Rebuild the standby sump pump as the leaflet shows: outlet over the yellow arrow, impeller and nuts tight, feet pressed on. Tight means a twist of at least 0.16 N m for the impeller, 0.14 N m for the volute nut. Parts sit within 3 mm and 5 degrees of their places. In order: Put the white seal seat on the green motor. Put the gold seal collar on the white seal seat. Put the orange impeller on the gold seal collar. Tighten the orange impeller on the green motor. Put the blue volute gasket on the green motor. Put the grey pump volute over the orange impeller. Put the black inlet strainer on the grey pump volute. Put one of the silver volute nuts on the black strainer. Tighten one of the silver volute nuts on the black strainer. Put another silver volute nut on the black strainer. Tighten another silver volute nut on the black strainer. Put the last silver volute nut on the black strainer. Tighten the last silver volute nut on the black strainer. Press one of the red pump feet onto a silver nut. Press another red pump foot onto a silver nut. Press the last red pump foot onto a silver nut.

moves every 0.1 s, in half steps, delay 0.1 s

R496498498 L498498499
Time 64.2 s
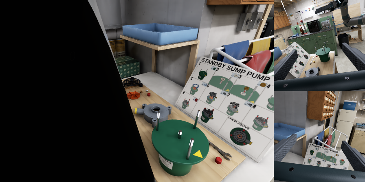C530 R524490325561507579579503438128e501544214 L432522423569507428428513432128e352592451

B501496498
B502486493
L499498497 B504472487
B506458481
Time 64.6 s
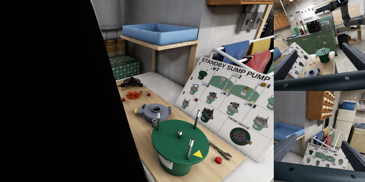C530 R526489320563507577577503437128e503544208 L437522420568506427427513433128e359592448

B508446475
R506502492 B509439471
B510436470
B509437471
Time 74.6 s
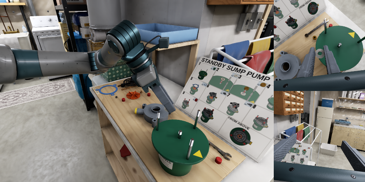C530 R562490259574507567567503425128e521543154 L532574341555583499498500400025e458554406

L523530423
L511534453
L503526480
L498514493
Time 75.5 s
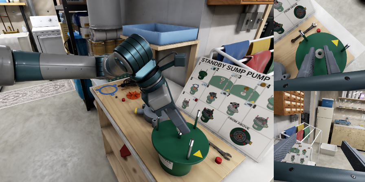C530 R562490259574507567567503426128e521543154 L536580328556583499498500400025e463558398

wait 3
L495500503
L495502505
L495506505
L497508503
L498510501
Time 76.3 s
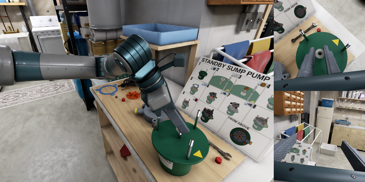C530 R562490260574507567567503426128e521543154 L536581329556583499498500400025e463558399

L498512501
L496512499
L496512499
L496514501
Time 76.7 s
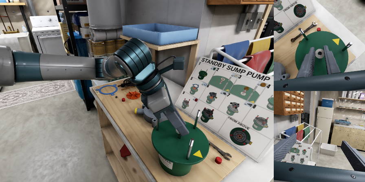C530 R562490259574507567567503426128e521543154 L536583328556583499498500400025e462560399

L498512501
L498510501
L498510501
L496510501
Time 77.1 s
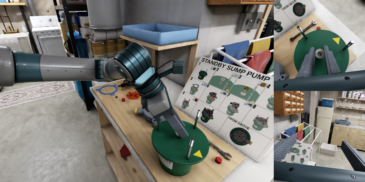C530 R562490259574507567567503426128e521543154 L536585328556583499498500400025e462561399

L496514501
L496514501
L496512501
L496512501
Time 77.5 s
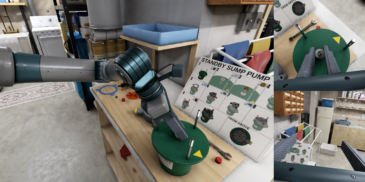C530 R562490259574507567567503426128e521543154 L536587328556583499498500400025e461563399

L496512501
L496510501
hold
hold
